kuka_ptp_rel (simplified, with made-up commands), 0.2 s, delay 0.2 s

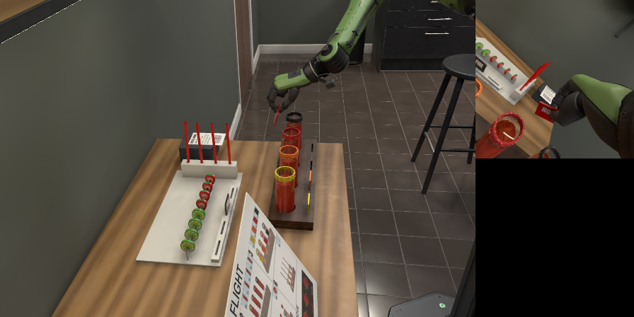R joints -41 93 111 -44 102, 447 -501 1042, 20 -23 -95, 90 -35 28, 0, tips 14 42 124, 21 57 123, 4 56 125, -10 40 66. Torso joints 849. Base. Camera 910 599 1644, -23 -80 -55, -95 32 -6

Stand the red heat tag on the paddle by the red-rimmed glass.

PTP_REL {A1 -2.05, A2 -2.98, A3 6.03, A4 -8.44, A5 -1.88}
